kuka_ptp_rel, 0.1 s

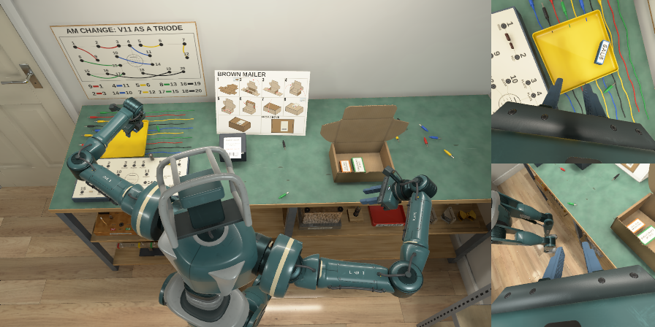R joints 107 77 -102 82 -45 91 -84, 436 -382 224, -1 67 -74, 100 1 -1, 35. L joints 99 86 -100 89 -111 87 88, 405 617 138, 5 37 -93, 99 -11 1, 40. Torso joints 378. Base. Camera -305 -284 1360, 51 25 -82, 42 -91 -2

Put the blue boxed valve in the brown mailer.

R: PTP_REL {A1 0.05, A2 0.13, A3 0.03, A4 0.14, A5 -0.02, A6 0.01, A7 0.03}
L: PTP_REL {A1 0.05, A2 0.13, A3 0.04, A4 0.16, A5 -0.03, A6 0.05, A7 0.02}
SET_base({forward -2.4, left 10.0, turn_left -0.60})
